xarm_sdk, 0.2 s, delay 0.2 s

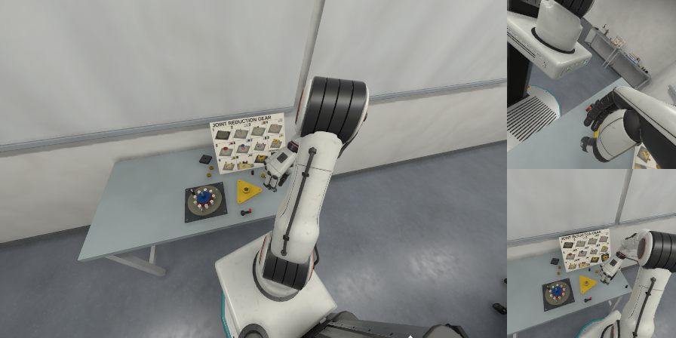R 364 -197 122, -2 5 -100, -13 99 5, 22, tips 22 45 177, 33 88 178, 9 88 178, -14 57 94, -31 55 85. Camera 9 119 804, 56 -30 -77, -47 -88 0
arm.set_servo_cartesian([363.5, -196.9, 121.8, 177.2, -0.7, -172.7])
arm.set_gripper_position(136)
arm.move_thumb(21.5, 44.8, 176.7)
arm.move_index(33.3, 87.8, 177.9)
arm.move_middle(8.7, 87.9, 177.6)
arm.move_ring(-14.4, 57.5, 93.5)
arm.move_little(-30.6, 55.4, 84.7)

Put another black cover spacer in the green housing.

arm.set_servo_cartesian([316.6, -280.6, 97.5, 177.3, -0.9, -176.0])
arm.set_gripper_position(134)
arm.move_thumb(21.5, 44.9, 176.7)
arm.move_index(33.3, 87.9, 177.9)
arm.move_middle(8.7, 87.7, 177.6)
arm.move_little(-30.2, 55.4, 84.9)
